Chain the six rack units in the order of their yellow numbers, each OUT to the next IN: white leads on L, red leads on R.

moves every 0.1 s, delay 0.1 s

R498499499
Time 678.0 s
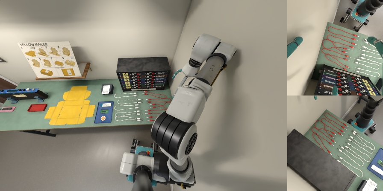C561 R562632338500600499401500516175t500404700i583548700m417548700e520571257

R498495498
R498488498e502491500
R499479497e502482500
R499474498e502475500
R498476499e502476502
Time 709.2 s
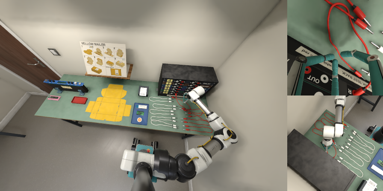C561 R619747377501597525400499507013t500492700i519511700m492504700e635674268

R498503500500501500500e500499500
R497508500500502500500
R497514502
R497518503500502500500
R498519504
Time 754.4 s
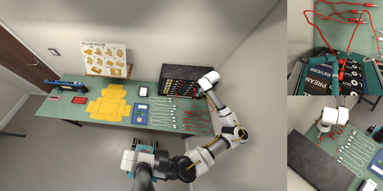C561 R634697364527595512417517553002t500497700i511506700m495503700e636656269

R485492504516541499500
R489496504515536499500
R493498504513530500500
R496499503511523500500
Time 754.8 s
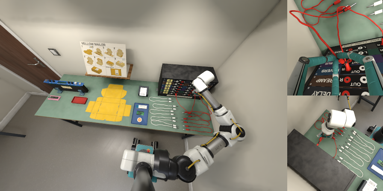C561 R630695365535593515448506585002t500497700i511506700m496504700e634657272

R497499502508516500500
hold
R498498500502504500500
hold
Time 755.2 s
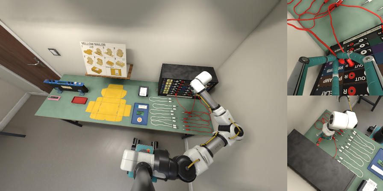C561 R630695366537591516464498593002t500497700i511506700m496504700e634658273

R499498499
hold
hold
hold
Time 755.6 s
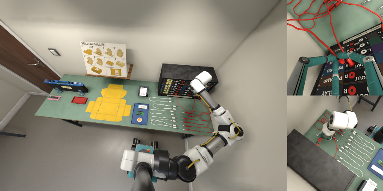C561 R630695366537591516464498593002t500497700i511506700m496504700e634658273

hold
hold
R499499498505498499500
R499500498509496499500
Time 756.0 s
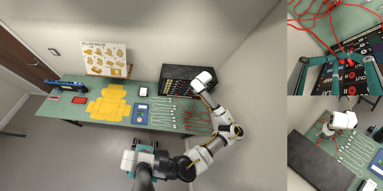C561 R630695366537591516464498593002t500497700i511506700m496504700e634658273

R499500497513495498500e514504471
R499500497514494498500
R499500497515494497500
R499501497515493497500
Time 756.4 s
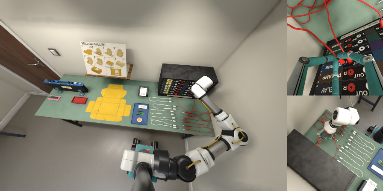C561 R630695367538587530459487590002t500497700i511506700m496504700e637659266

R499500497515493497500
R499501497515493497500
R498500498515494497500
R498501498515494497500
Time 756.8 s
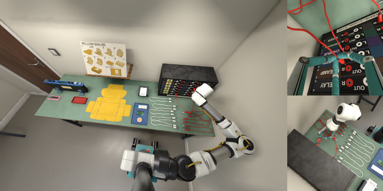C561 R630695368538580547452474584002t500497700i511506700m496504700e641661256

hold
R499499498506497499500
hold
R498499499
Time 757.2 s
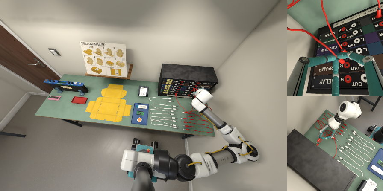C561 R630695368537573557448466578002t500497700i511506700m496504700e643662248

hold
hold
hold
hold
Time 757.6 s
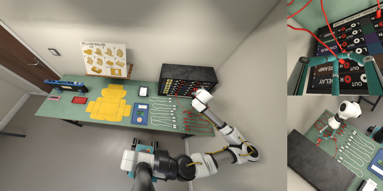C561 R630695368537573557447466578002t500497700i511506700m496504700e643662247

hold
hold
hold
hold
